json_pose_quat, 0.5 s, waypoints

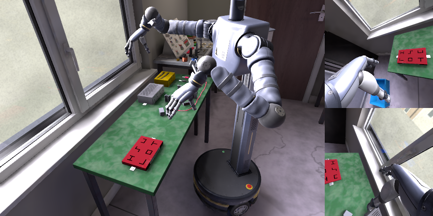R 557 -166 499, 0 0 -100, 100 0 0, 96, tips 15 -12 123, 21 106 124, 4 106 125, -13 107 122, -28 104 102. L 468 309 374, 0 0 -100, -100 0 0, 96, tips 15 12 123, 21 -106 124, 4 -106 125, -13 -107 122, -28 -104 102. Base. Camera 709 1034 892, -18 -82 -55, -96 26 -8
{"right": {"position": [0.557, -0.166, 0.499], "rotation": [0.001, -0.707, -0.707, 0.001], "gripper": 0.096, "thumb": [0.015, -0.012, 0.123], "index": [0.021, 0.106, 0.124], "middle": [0.004, 0.106, 0.125], "ring": [-0.013, 0.107, 0.122], "little": [-0.028, 0.104, 0.102]}, "left": {"position": [0.468, 0.309, 0.374], "rotation": [0.001, 0.708, -0.707, -0.001], "gripper": 0.096, "thumb": [0.015, 0.012, 0.123], "index": [0.021, -0.106, 0.124], "middle": [0.004, -0.106, 0.125], "ring": [-0.013, -0.107, 0.122], "little": [-0.028, -0.104, 0.102]}, "base": [0.000, 0.000, 0.000]}

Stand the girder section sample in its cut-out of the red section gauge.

{"right": {"position": [0.555, -0.167, 0.500], "rotation": [0.001, -0.707, -0.707, 0.000]}, "left": {"position": [0.467, 0.308, 0.375]}, "base": [0.000, 0.000, -0.251]}
